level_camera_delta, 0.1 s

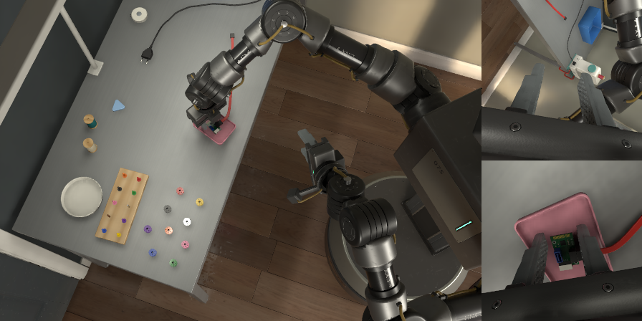R -128 1456 624, 0 100 -1, 75 0 66, 35. L 120 1123 425, -29 57 77, -19 -82 53, 40. Camera 1472, -2 95 32, 100 2 0

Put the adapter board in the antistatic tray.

R500499500
